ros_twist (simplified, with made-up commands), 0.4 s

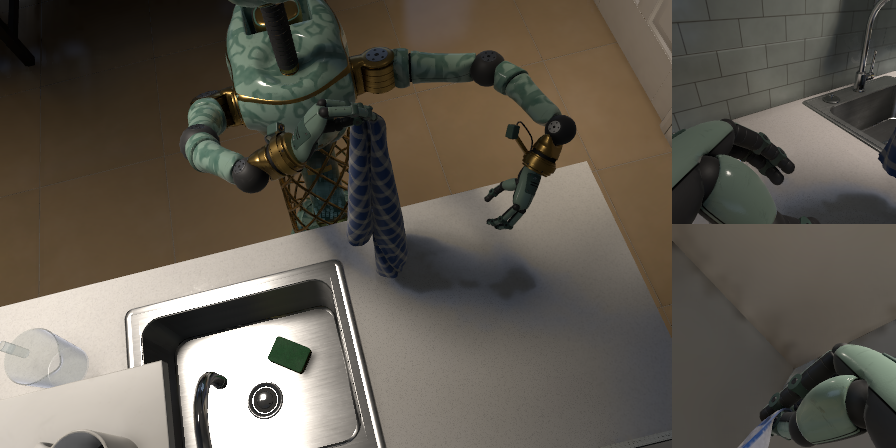R 396 105 1500, -1 98 -18, 0 18 98, 0, tips 10 37 104, 18 39 104, 2 41 107. L 426 333 1109, -11 -66 -74, -98 18 -1, 40, tips 13 -13 104, 18 -66 105, 4 -66 105. Camera 874 36 2182, -42 -1 -91, 21 97 -11

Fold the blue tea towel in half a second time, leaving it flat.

right_twist: {linear: {x: 0.000, y: 0.016, z: 0.002}, angular: {x: 0.01, y: -0.01, z: 0.19}}
right_gripper: {position: 0.000}
right_thumb: {thumb_x: 0.000, thumb_y: 0.000, thumb_z: 0.000}
right_index: {index_x: 0.000, index_y: 0.000, index_z: 0.000}
right_middle: {middle_x: 0.000, middle_y: 0.000, middle_z: 0.000}
left_twist: {linear: {x: 0.003, y: 0.002, z: -0.002}, angular: {x: 0.00, y: 0.00, z: 0.00}}
left_gripper: {position: 0.040}
left_thumb: {thumb_x: 0.000, thumb_y: 0.000, thumb_z: 0.000}
left_index: {index_x: 0.000, index_y: 0.000, index_z: 0.000}
left_middle: {middle_x: 0.000, middle_y: 0.000, middle_z: 0.000}
